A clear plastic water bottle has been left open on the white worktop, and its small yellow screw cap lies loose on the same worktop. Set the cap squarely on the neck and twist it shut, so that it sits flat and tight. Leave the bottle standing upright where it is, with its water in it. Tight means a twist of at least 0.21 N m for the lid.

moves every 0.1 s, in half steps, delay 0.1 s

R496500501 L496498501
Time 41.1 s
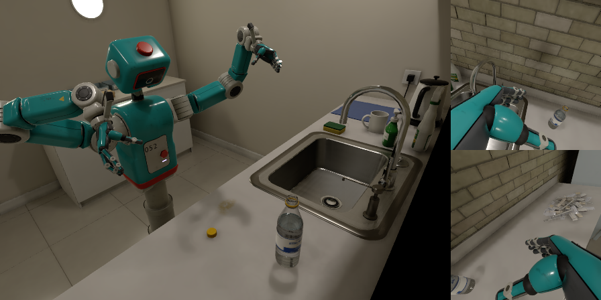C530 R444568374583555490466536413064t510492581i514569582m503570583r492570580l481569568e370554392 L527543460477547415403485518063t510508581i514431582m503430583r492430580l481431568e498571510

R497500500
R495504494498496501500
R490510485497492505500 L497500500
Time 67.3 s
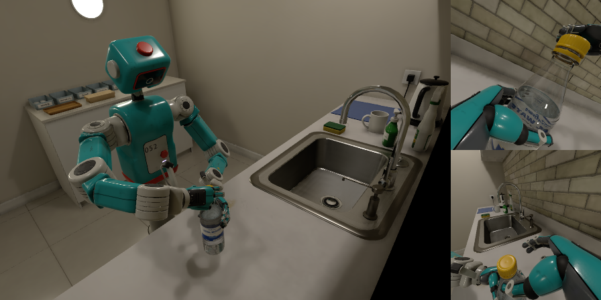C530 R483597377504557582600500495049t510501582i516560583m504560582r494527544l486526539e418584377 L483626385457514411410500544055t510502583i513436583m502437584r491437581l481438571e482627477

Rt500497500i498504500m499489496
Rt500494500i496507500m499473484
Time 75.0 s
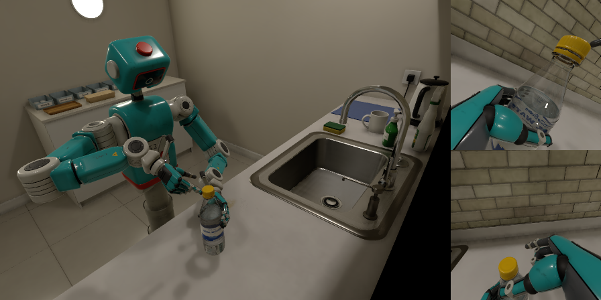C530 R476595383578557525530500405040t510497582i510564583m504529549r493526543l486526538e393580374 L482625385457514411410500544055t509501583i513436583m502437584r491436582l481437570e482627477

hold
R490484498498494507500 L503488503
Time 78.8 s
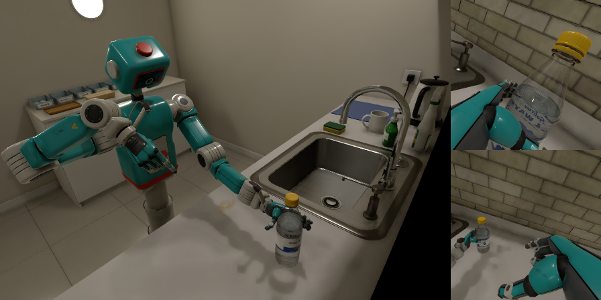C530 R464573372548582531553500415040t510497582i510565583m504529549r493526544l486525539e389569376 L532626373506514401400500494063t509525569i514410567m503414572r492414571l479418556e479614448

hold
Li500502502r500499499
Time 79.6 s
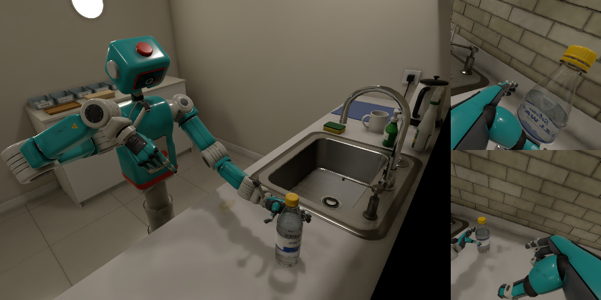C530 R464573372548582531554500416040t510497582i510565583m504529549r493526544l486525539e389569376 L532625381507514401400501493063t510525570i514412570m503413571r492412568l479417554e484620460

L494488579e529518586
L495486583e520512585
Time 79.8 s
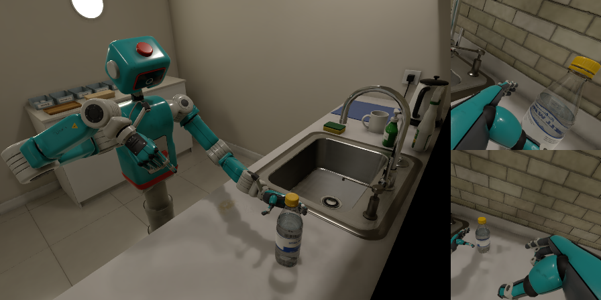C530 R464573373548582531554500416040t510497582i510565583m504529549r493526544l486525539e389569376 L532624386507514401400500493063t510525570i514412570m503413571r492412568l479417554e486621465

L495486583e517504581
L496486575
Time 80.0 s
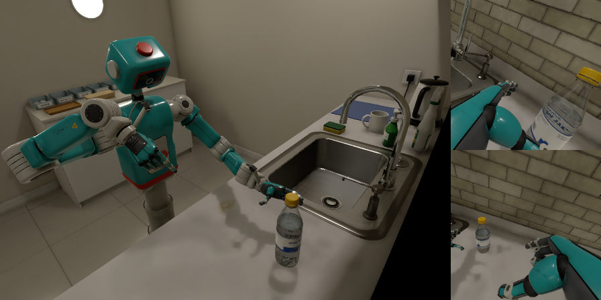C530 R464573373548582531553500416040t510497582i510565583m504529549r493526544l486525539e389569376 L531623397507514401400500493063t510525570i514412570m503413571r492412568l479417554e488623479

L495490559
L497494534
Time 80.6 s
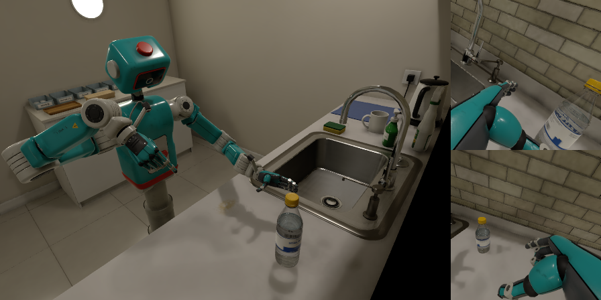C530 R464573373548582531553500416040t510497582i510565583m504529549r493526544l486525539e389569376 L530622405507514401400500493063t510525570i514412570m503413571r492412568l479417554e489622487

hold
hold
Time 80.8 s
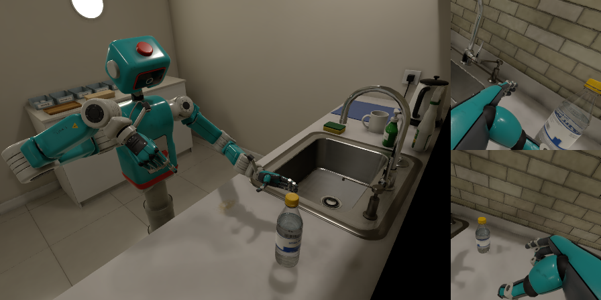C530 R464573373548582531553500416040t510497582i510565583m504529549r493526544l486525539e389569376 L530622405507514401400500493063t510525570i514412570m503413571r492412568l479417554e489622487

hold
hold
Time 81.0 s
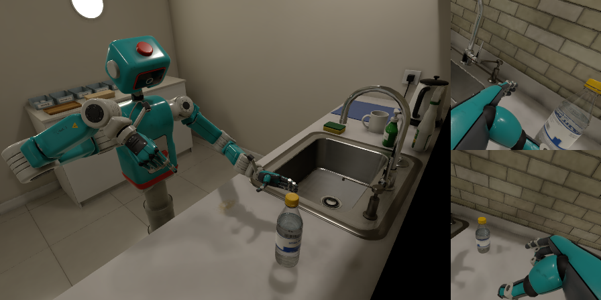C530 R464573373548582531553500416040t510497582i510565583m504529549r493526544l486525539e389569376 L530622405507514401400500493063t510525570i514412570m503413571r492412568l479417554e489622487

hold
hold
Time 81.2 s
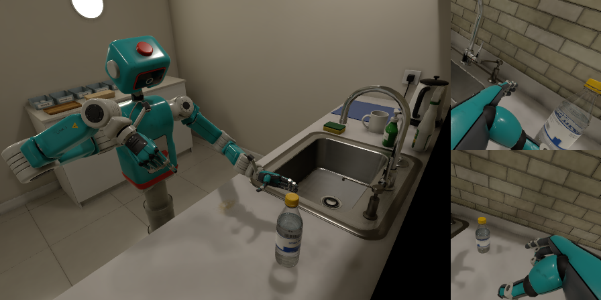C530 R464573373548582531553500415040t510497582i510565583m504529549r493526544l486525539e389569376 L530622405507514401400500493063t510525570i514412570m503413571r492412568l479417554e489622487

done
